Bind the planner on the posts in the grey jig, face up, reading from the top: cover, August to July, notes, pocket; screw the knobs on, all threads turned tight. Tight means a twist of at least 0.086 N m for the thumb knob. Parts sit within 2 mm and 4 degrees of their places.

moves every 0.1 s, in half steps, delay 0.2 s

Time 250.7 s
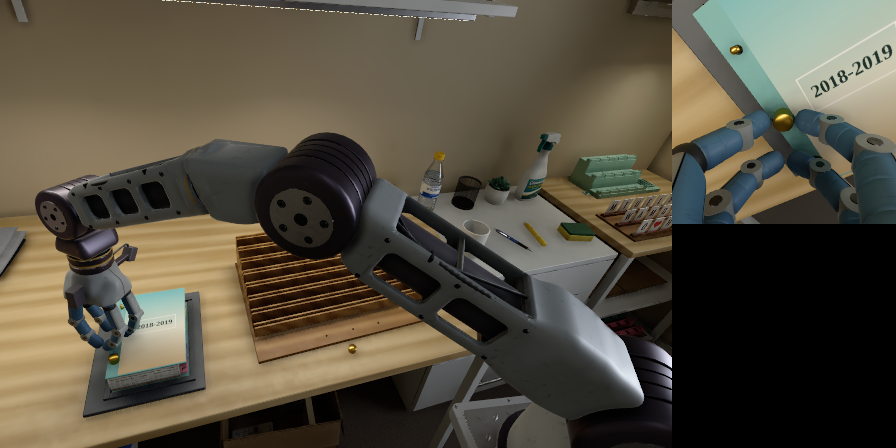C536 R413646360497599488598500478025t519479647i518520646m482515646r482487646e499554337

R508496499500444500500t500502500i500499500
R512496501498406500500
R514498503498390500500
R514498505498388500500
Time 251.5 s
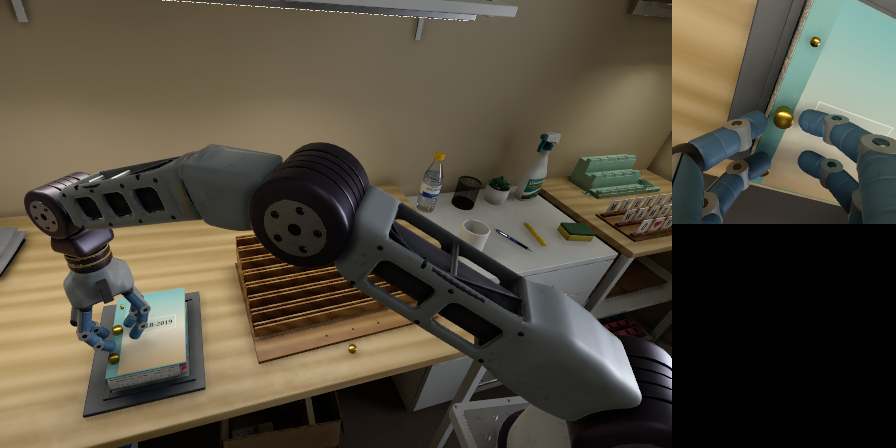C536 R417645362510599494553500585023t519480647i518519647m482519646r482481647e497557336

R503500516500388500500
R499500514500388500500
R495500512498388500500
R493500513498388500500
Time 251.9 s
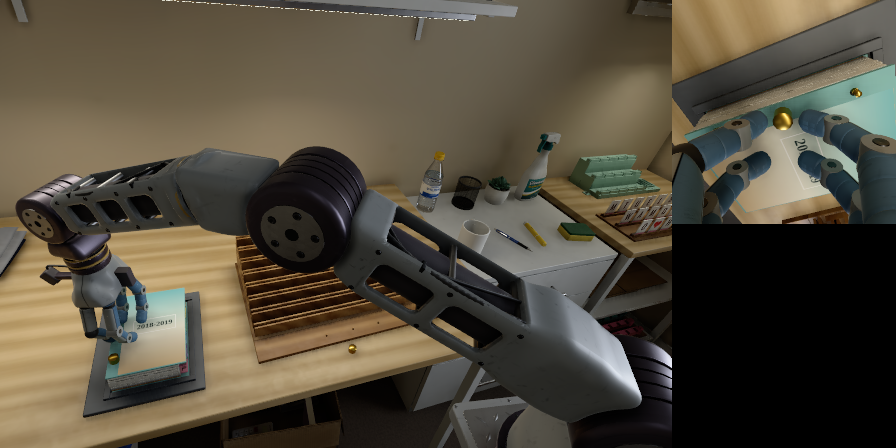C536 R418645365512599502482500598023t519480647i518519647m482519646r482481647e497557335

R489498511500386502500
R489500509500386500500
R486502505498388500500
R486500503498388500500
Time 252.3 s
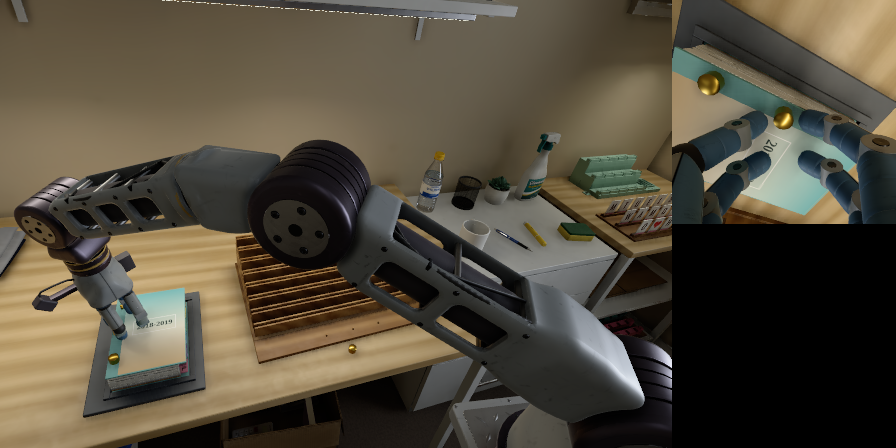C536 R416645368506599511414500551023t519480647i518519647m482519646r482481647e498554334

R486498499500388502500
R486500495500388500500
R485500493498386500500
R487500493498386500500
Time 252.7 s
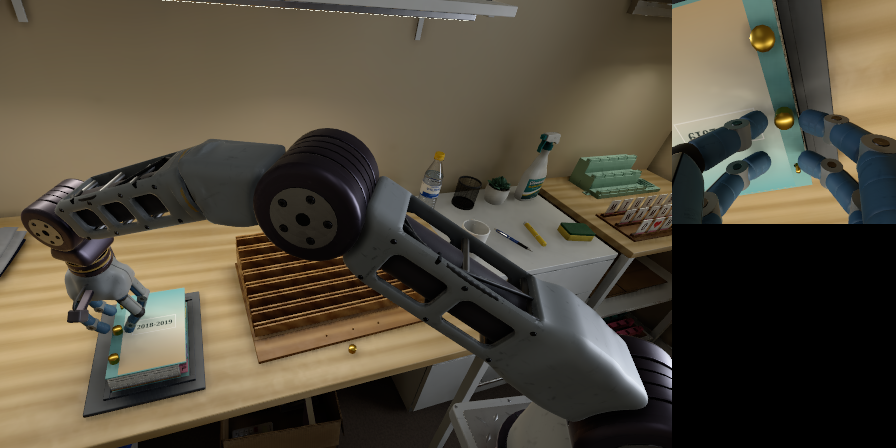C536 R412645368495599511408500460023t519480647i518519647m482519646r482481647e499550334

R491500491498388500500
R493500486498388500500
R497500486498388502500
R499500486498386502500t500503500i500498500m500498500r500502500
